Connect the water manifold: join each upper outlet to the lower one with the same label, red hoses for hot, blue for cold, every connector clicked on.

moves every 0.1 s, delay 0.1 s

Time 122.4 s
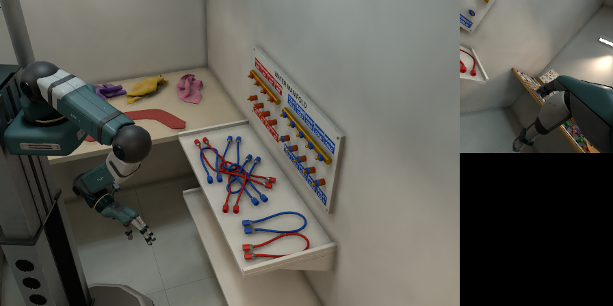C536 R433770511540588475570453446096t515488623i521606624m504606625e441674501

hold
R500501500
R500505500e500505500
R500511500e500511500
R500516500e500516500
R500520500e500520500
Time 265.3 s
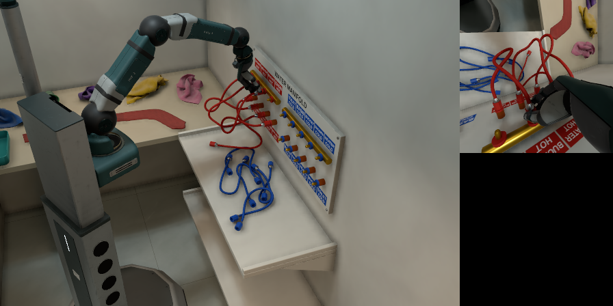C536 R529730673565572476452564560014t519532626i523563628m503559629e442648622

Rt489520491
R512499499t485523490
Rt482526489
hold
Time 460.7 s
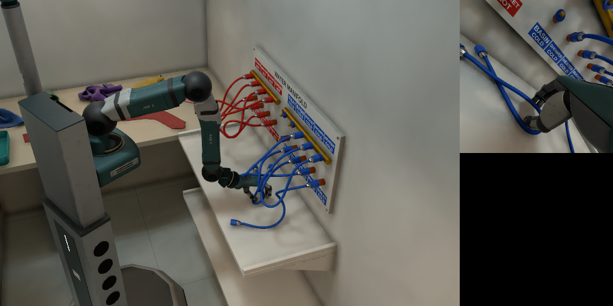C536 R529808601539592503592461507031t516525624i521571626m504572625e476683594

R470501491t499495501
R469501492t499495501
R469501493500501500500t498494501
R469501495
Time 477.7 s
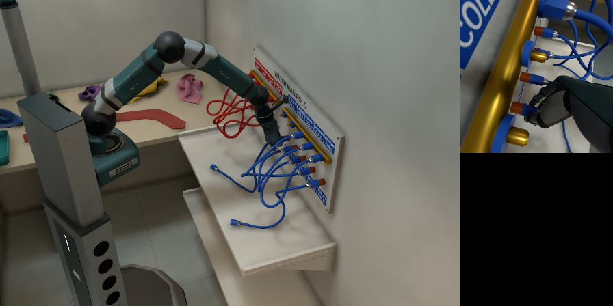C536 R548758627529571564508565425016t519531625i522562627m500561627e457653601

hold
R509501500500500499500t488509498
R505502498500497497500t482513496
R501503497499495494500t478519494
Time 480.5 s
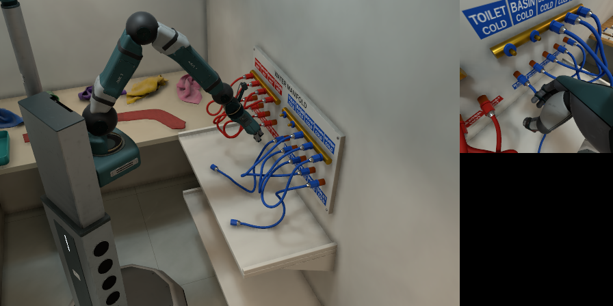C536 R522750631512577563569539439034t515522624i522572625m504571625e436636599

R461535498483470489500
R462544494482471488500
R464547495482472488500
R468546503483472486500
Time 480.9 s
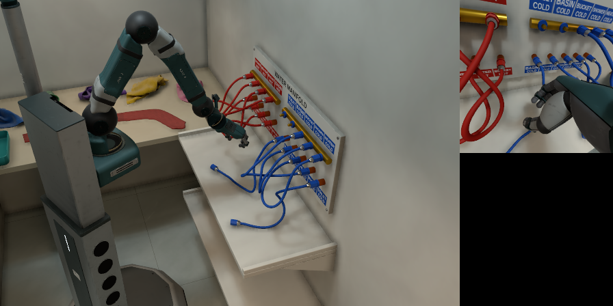C536 R506764630502589545594513469034t515522624i522572625m504571625e437637601

R473544513485472484500
R478541523487472481500
R481539530489473479500
R484536534491475479500
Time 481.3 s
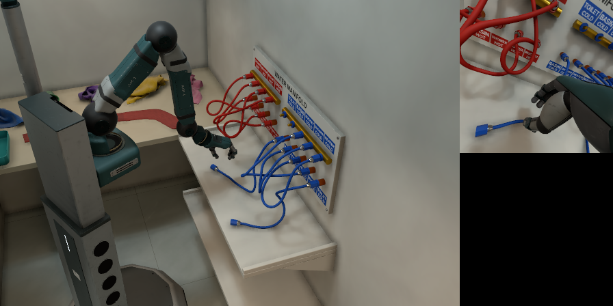C536 R494783633510596526599488509034t515522624i522572625m504571625e451649610

R487533533492478480500
R490526527494483484500
R492518519496488488500
R495509511498494493500
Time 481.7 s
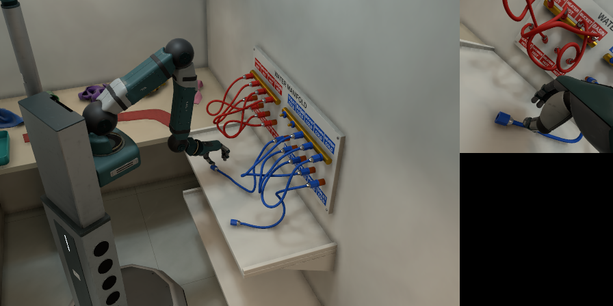C536 R490797646529594520584465542034t515522624i522572625m504571625e461669624

hold
hold
hold
R500500500500500500500
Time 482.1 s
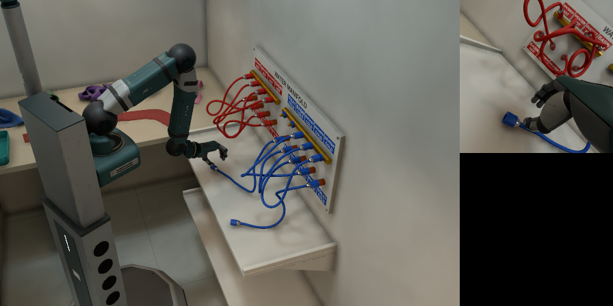C536 R488799648534592520579461547034t515522624i522572625m504571625e461674628

R500502500
R500514500
R501525502
R507525506
R514517511
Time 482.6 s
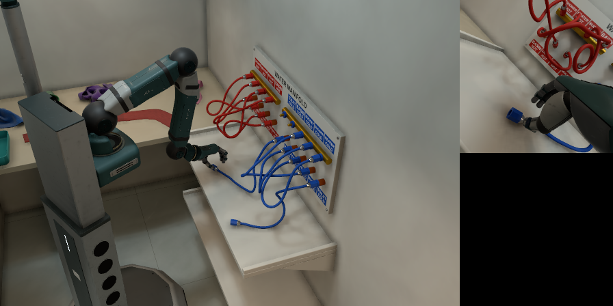C536 R489804648533592520579461547034t515522624i522572625m504571625e463680629

R521508514
R525502516500500500500
R529500516
R530500514500501500500
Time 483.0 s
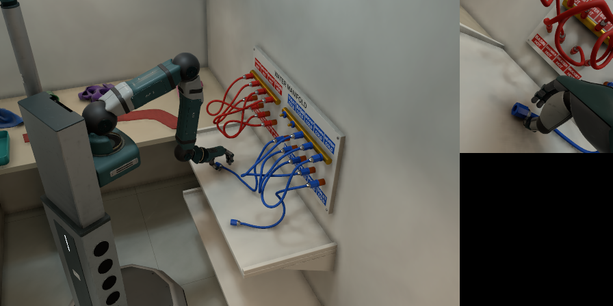C536 R498809655533592520579461548034t515523624i522572625m504571625e464683630

R530497511
R527492508500501500500
R517481504
R506474500501502501500
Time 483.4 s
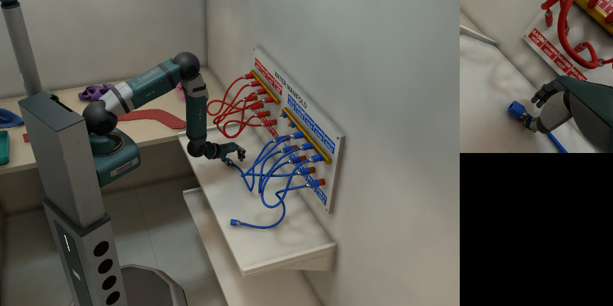C536 R509807659533592520580461547034t515522624i522572625m504571625e464682629

R500482495507508510500
R498495491512516519500
R497502489514519523500
R497503490513519521500
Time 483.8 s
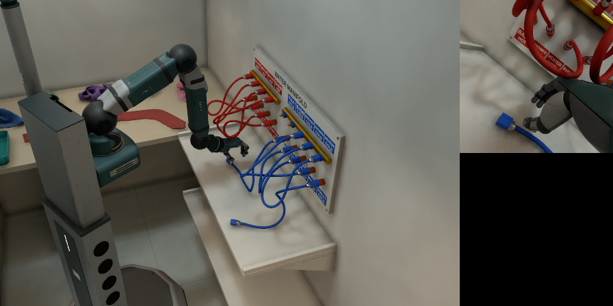C536 R509801658523594525589469534034t515522624i522572625m504571625e462673625

R497502492510516516500
R498502494506511512500
R499501496503506506500
hold
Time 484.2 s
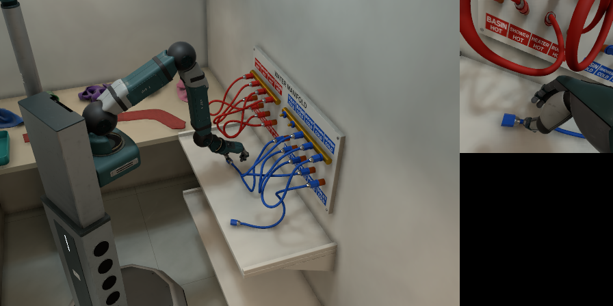C536 R507802655506593536599490509034t515522624i522572625m504571625e462670623

hold
hold
hold
hold
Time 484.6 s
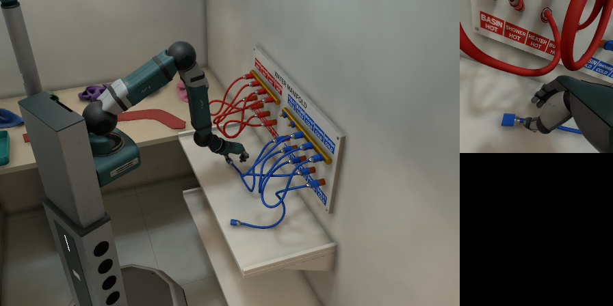C536 R507802655506593537599491507034t515522624i522572625m504571625e462670623

R491506510498496500500t500502500i499498500
R484513519497492501500t501509499i499494499m500498500
R485516520498493500500t500504500i500497500m500499500
R491515514499496500500t500499500i500501500
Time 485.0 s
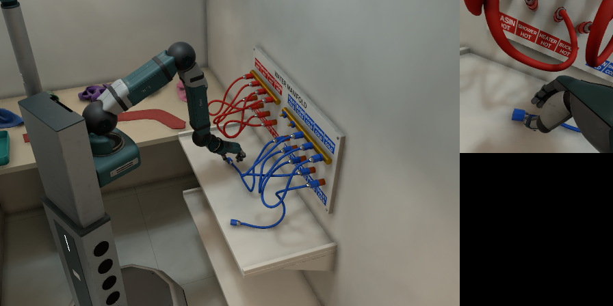C536 R503805659503594534599492514028t515527624i521568625m504570625e461672625

R496512508500498500500
R499510505500499500500i500502500
R500506503
hold
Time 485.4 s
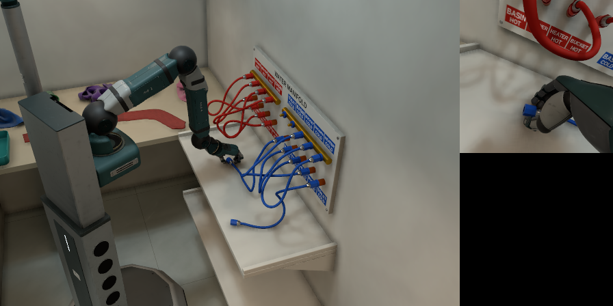C536 R502810662502594534598492517031t515524624i521570625m504570625e462677629

hold
hold
Rt500513500i500489500m500487500
hold
Ri500489500m500489500
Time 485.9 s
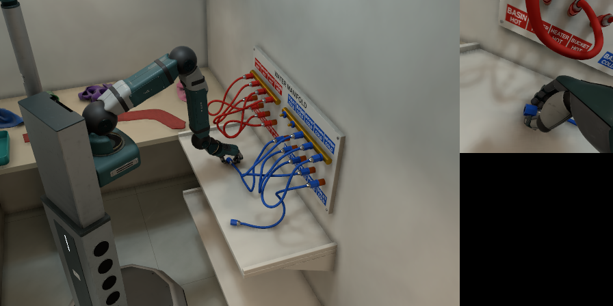C536 R502810663502594534598492517018t515530625i521563626m504563626e462677629

R499500500t500512499i500490499m501489499
Rt500518497i500488499m501485497
Rt501525494i500487498m501484496
Rt501531490i499486496
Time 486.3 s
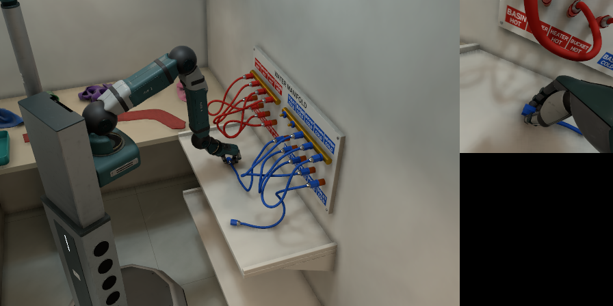C536 R502810662502594534598492517016t515529627i522560627m504560628e462677629

Rt500531490
Rt498530490m500485494
hold
hold
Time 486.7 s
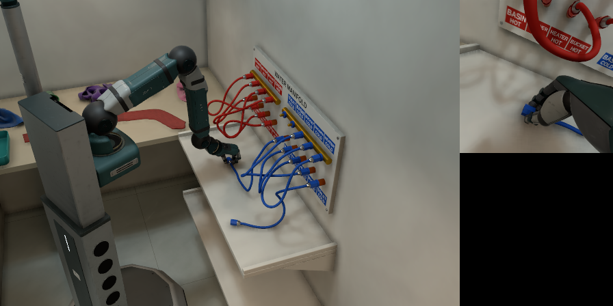C536 R502810663502594534598491517015t514529627i522560627m504559628e462677629

hold
hold
hold
R500503499
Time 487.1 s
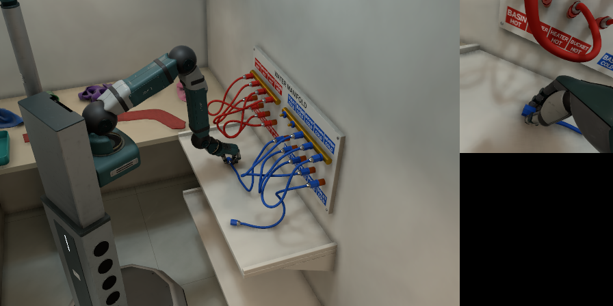C536 R502809663502594534598491517015t513529627i522560627m503559628e462677629

hold
hold
R499497497500501501500
R499487493501502501500
R499479483506507499500
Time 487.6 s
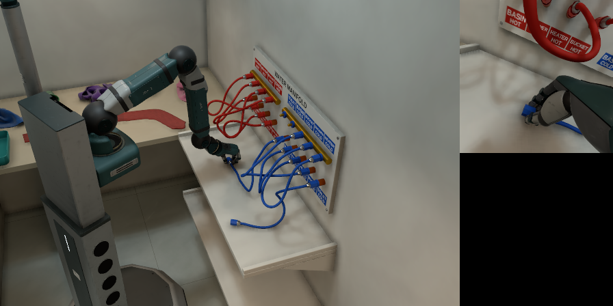C536 R502809662502594534598492517016t513529627i522560627m503560629e462676629

R498479470511514499500
R498488460515519499500
R499497456517522499500
R501498456518523501500
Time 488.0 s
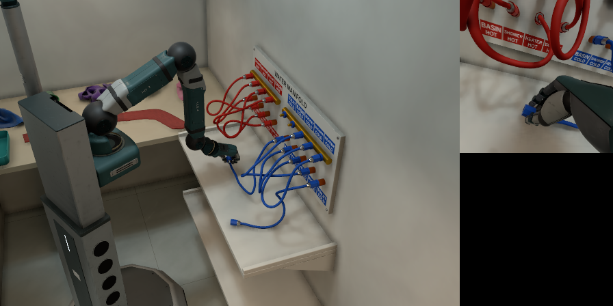C536 R502801651510588546599490497016t513529627i522560627m503560629e463671623

R506490459517523504500
R513476464514522509500
R520461469511521514500
R525451474508519518500
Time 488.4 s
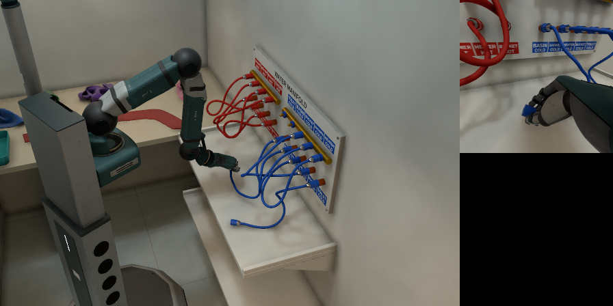C536 R504796636523577560593500464016t512530627i522560627m503560629e466670613

R526447478507518520500
R527445480506518521500
R527445480506519521500
R528444479505519520500
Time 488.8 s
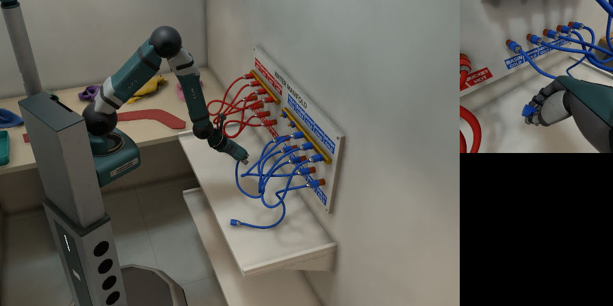C536 R515775627519575563575529441016t512530627i522560627m503560629e451647601

R527445479504519520500
R527446479504519519500
R527446478503519519500
R527449474502518518500
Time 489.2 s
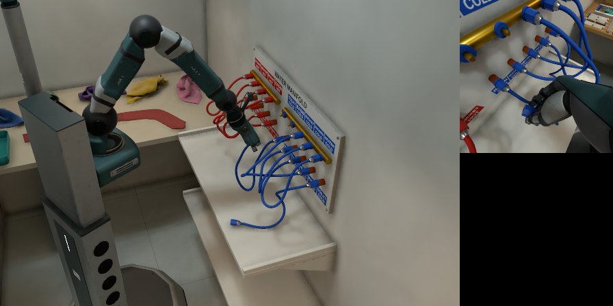C536 R526752618516576563544552427016t512530627i522560627m503560629e439637595

R527453468501516516500
R529465473500511512500
R533480487500505508500
R531492500
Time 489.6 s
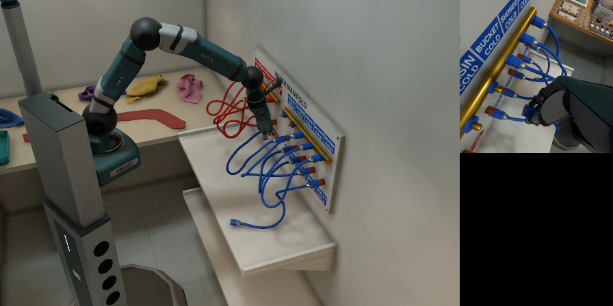C536 R537733607513578561514560421016t512530627i522560627m503560629e442639591

R524498505
R513500504
hold
hold
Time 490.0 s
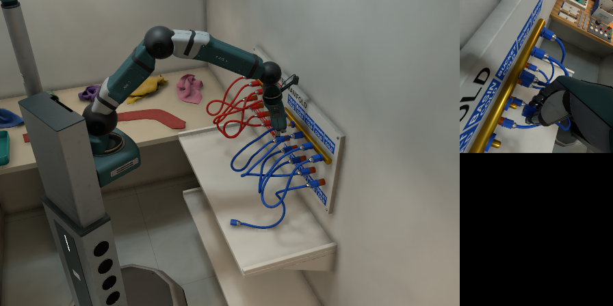C536 R547731607511578561511560421016t512530627i522560627m503560629e450645592

hold
hold
hold
hold
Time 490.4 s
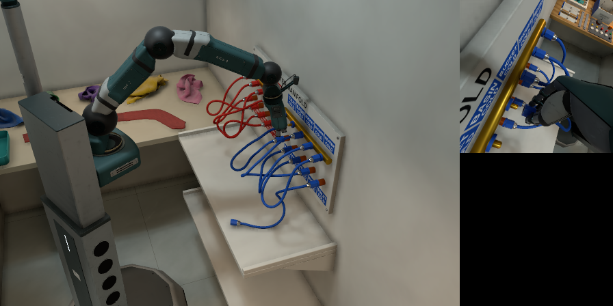C536 R547731607511578561511560421016t512530627i522560627m503560629e450645592

hold
R505499502500500504500
R509499504500501507500
R511501505
R510501504
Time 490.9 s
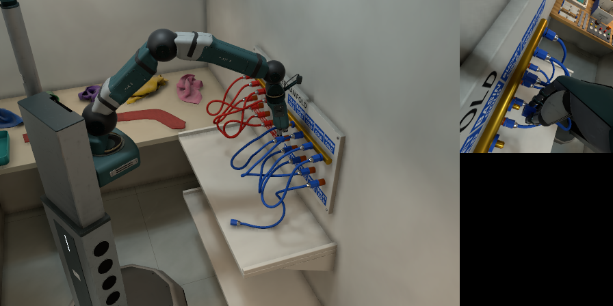C536 R549731608507579561507560421016t512530627i522560627m503560629e455649593

R509499504
R509499504
R510499505
R511499506500499499500
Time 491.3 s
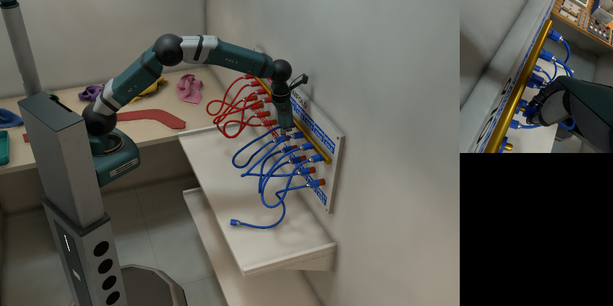C536 R552731609506579561507560421015t510530626i522560627m502561629e457652593

R512498507
R513498508500499498500
hold
R509498506
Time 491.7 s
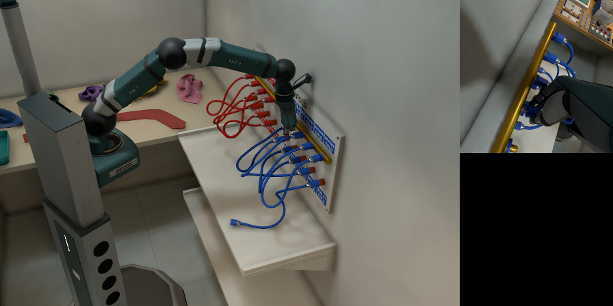C536 R555730610505579561507561421014t504534625i522561627m501565631e460655594

R509498506
hold
hold
Rt517502499
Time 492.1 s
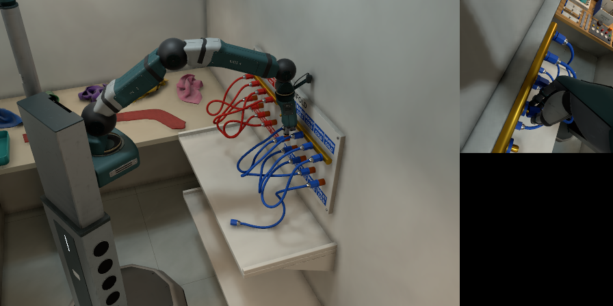C536 R555730610505579561508561421014t503535624i522561628m501566631e460655594

Rt526504497
Rt528504496
Rt528512492
Rt523521490
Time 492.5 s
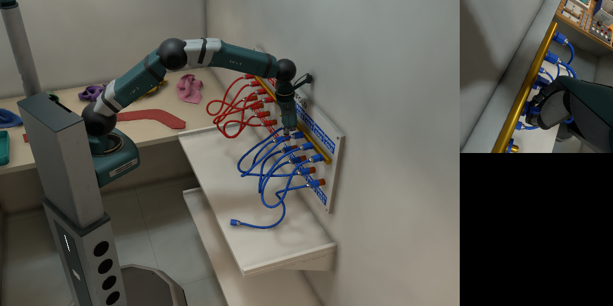C536 R555731610505579561508560421019t520528625i522561627m501564630e460655594

R508498505t515526490
Rt501526492
Rt495523493
Rt495519494
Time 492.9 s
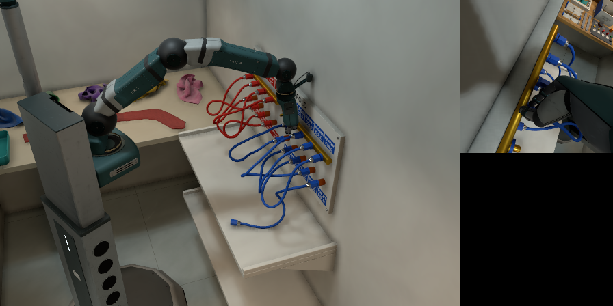C536 R556730611507579561509560421012t534535622i522561627m502563630e460655594

Rt496517494m503480491
Rt497516494
Rt497515495
hold
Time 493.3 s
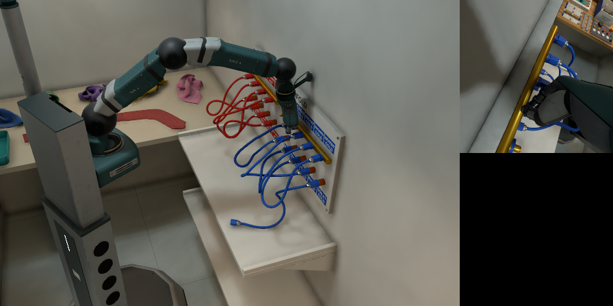C536 R556729611507579561509560421010t532537622i522561627m502564631e460654594

Rt498514495i499487496
R503501507
R502499509t498513495
Rt497518493i499486495
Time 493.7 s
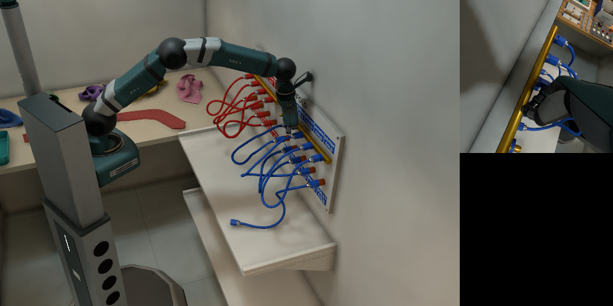C536 R556729611507579561509561421010t532538622i522561627m502564631e460654594

hold
R502499508
Rm502479491
hold
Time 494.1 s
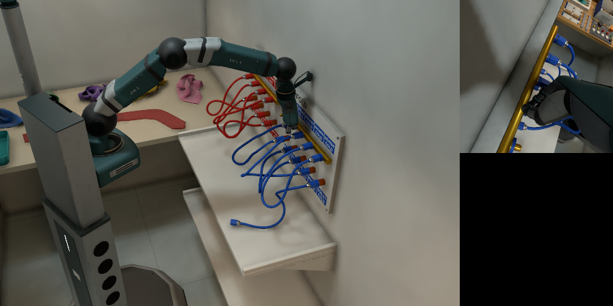C536 R556729611507579561509561421009t532540621i522562628m502565631e460654594

hold
hold
hold
R501504503
R499506499500501501500
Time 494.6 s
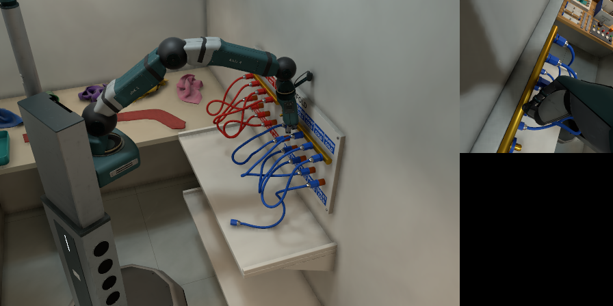C536 R556729611507579561509561421008t532542621i521562628m501565631e459654594

R499506499i499485496m503480492
Rt496517493i499488496
R500505502i499490497m503484493
R500505502t496519492i499491497m502484493
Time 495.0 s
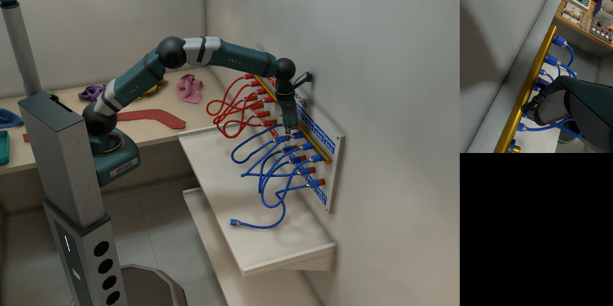C536 R556729610508579561509560421007t533538622i522558627m502562630e459654594

Rt497514494i500493498m501488495
Rt499505499i500498500m500496499
Rt500499500i500501500m500501500
Rt500497500i500503500m501503500
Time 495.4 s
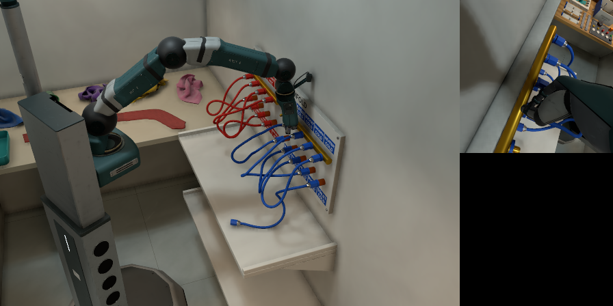C536 R556729610508579561509560421008t533538622i522558627m502562630e459654593

Rt500495500i500505499m500505499
Rt491480502i500520498m500518495
Rt489474503i499517499m502514496
Rt487474502i499511499m501508497
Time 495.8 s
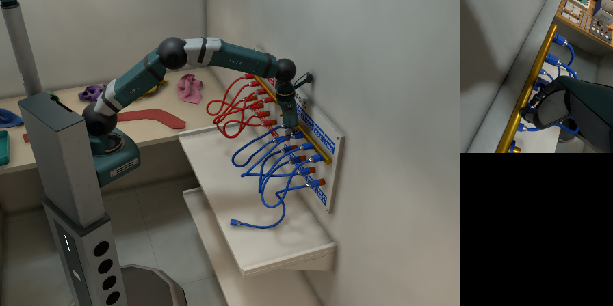C536 R556730610507579561508560421029t530526623i522568626m502573627e459654593

Rt487492501m502501499
Rt492505500i499505500m502499499
Rt495510500m502499499
Ri499507500m503499499
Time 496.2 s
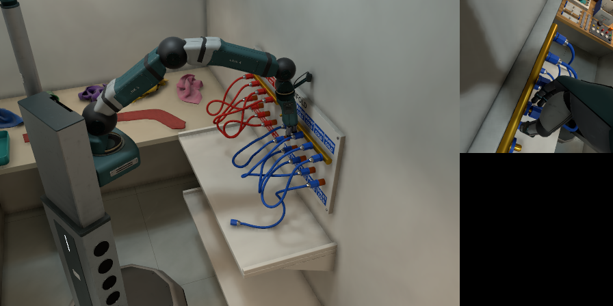C536 R556730611507579561508560421044t516514624i521571625m503575625e459654594

Ri500507500
Ri500508500
hold
Ri500509500
hold
Ri500510500m501502501
hold
R500503496500500499500t500504500i500503500m500498501
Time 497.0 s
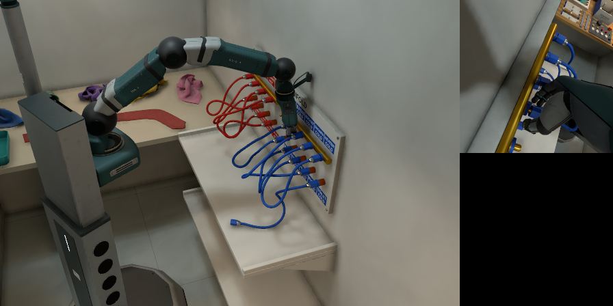C536 R556730611507579561508560421039t515519624i521572625m505574625e459654594

R495505495501503494500t500509499i500496499m500498500
R488507493502507488500t501521495i500487497m500493498
R483508494504510484500t503530491i499483495m500490497
R483507497505512481500t500495501i500509502m500499500
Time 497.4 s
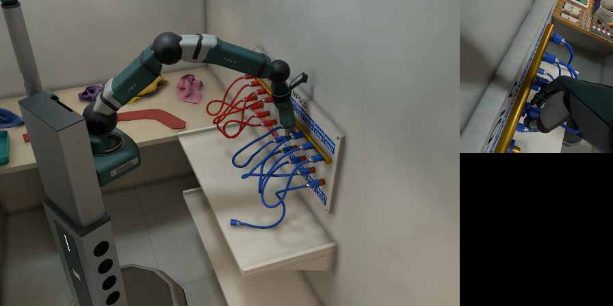C536 R554731610517577561510561421025t515527623i521563624m505571625e454648593

R486507499507513479500i500512503
R488507498508513478500t496491501i500514503
R491503499510514479500i500505501
R493503500512515480500t499499500i500501500
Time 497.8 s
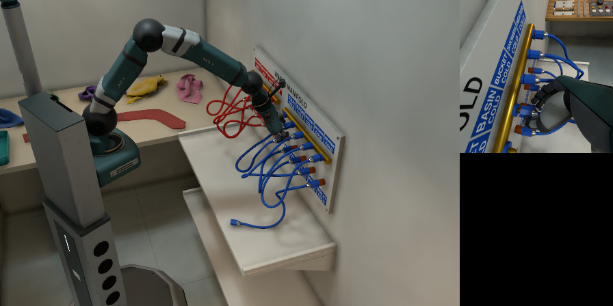C536 R550732609549561562515564425032t516523624i521570625m505570625e441638592

R495504500514515482500t500501500i500499500
R496504499516515484500
R496504500518515486500
R497504501519514488500
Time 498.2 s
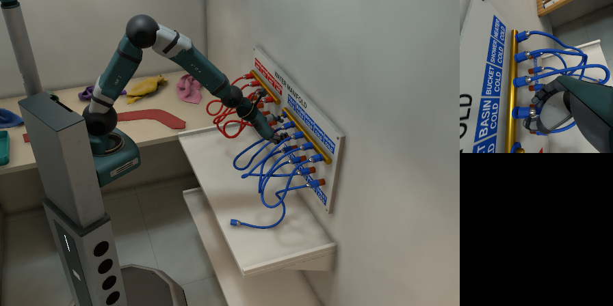C536 R549733609575533558518574435034t515522624i521571626m505570625e438636592

R498502500512509493500
R500501500505503497500
hold
R500500500
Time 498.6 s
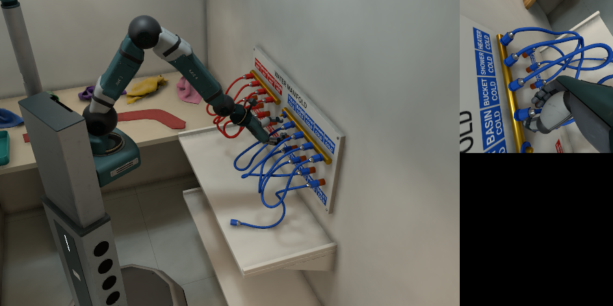C536 R548733608585514551519583447034t515522624i521571626m505570625e439637593

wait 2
R500500499
hold
R500500499500500500500
hold
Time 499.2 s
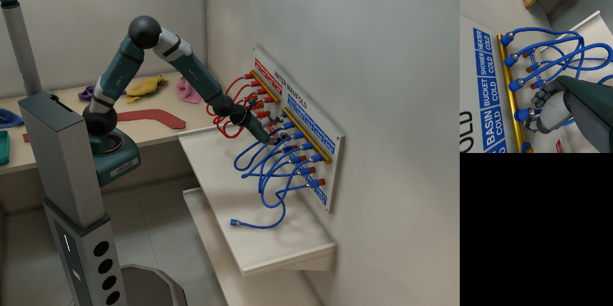C536 R548733608585514551519583447034t515522624i521571626m505570625e439637593

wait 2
Rt500515500i500489500m499488501
Rt502525497i500482497m500483496
Ri500481496m500482494
R500500500t503524494i500483494m501484492
